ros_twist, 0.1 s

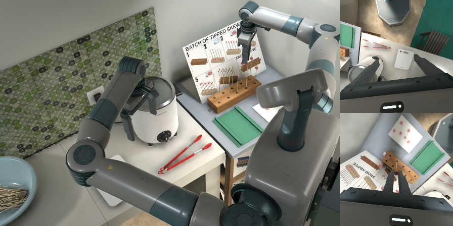R 485 -715 230, 0 0 -100, -10 100 0, 15. L 577 -38 411, 0 0 -100, 0 100 0, 128. Base. Camera -92 690 1518, 41 -54 -74, -85 -53 -8

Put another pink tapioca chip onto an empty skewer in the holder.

right_twist: {linear: {x: -0.035, y: -0.012, z: -0.014}, angular: {x: 0.00, y: 0.00, z: 0.00}}
right_gripper: {position: 0.010}
left_twist: {linear: {x: 0.000, y: 0.000, z: 0.000}, angular: {x: 0.00, y: 0.00, z: 0.00}}
left_gripper: {position: 0.128}
cmd_vel: {linear: {x: 0.000, y: 0.000}, angular: {z: 0.00}}
